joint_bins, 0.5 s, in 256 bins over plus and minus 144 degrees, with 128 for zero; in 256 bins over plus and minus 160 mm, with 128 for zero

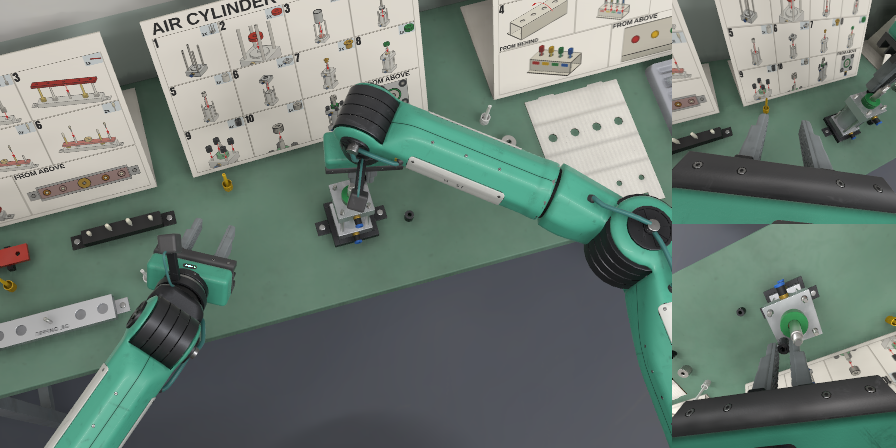R joints 87 6 -83 57 -96 93 -116, 723 6 148, 1 0 -100, 22 98 0, 14. L joints 75 61 -78 111 -122 41 31, 685 242 191, 72 -40 -57, -49 -87 -1, 38. Torso joints 592. Camera 291 169 1373, 29 -8 -95, -28 -96 0

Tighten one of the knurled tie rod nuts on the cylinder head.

127 128 131 128 126 129 185 0 128 128 128 128 128 128 128 87 127
